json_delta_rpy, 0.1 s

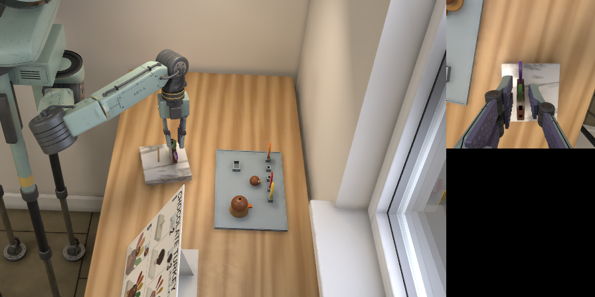R 571 -146 142, 4 -16 -99, -97 -23 0, 22. Base. Camera 669 -1458 1377, 2 72 -69, 100 1 5

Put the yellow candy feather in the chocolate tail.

{"arm": {"position": {"x": 8.0, "y": -3.0, "z": 9.5}, "rotation": {"roll": -0.3, "pitch": -0.1, "yaw": -0.2}}}
